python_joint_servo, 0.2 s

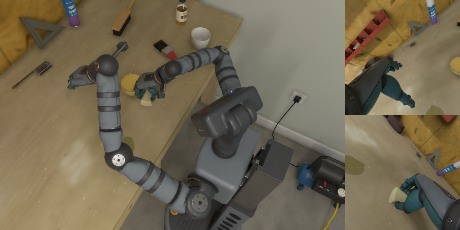R joints 92 55 -68 123 74 -86 51, 430 -134 85, 0 0 -100, 97 26 0, 29, tips 16 21 125, 21 65 126, 4 66 126, -13 61 122, -28 61 109. L joints 115 7 -59 57 63 -106 42, 528 33 277, 0 0 -100, -100 0 0, 96, tips 15 12 123, 21 -106 124, 4 -106 125, -13 -107 122, -28 -104 102. Torso joints 616. Camera 36 434 1101, 22 -46 -86, -88 -48 4
right.servo_j([1.598, 0.955, -1.191, 2.146, 1.290, -1.504, 0.898])
right.gripper.move(0.029)
right.move_thumb(0.016, 0.021, 0.125)
right.move_index(0.021, 0.065, 0.126)
right.move_middle(0.004, 0.066, 0.126)
right.move_ring(-0.013, 0.061, 0.122)
right.move_little(-0.028, 0.061, 0.109)
left.servo_j([2.002, 0.127, -1.035, 0.992, 1.095, -1.856, 0.737])
left.gripper.move(0.096)
left.move_thumb(0.015, 0.012, 0.123)
left.move_index(0.021, -0.106, 0.124)
left.move_middle(0.004, -0.106, 0.125)
left.move_ring(-0.013, -0.107, 0.122)
left.move_little(-0.028, -0.104, 0.102)
torso.move(0.616)

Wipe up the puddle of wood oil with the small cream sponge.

right.servo_j([1.612, 0.767, -1.220, 2.075, 1.244, -1.524, 0.955])
right.gripper.move(0.015)
right.move_thumb(0.015, 0.028, 0.124)
right.move_index(0.021, 0.063, 0.126)
right.move_middle(0.004, 0.065, 0.125)
right.move_ring(-0.012, 0.059, 0.121)
right.move_little(-0.027, 0.060, 0.109)
left.servo_j([2.000, 0.128, -1.035, 0.994, 1.095, -1.857, 0.738])
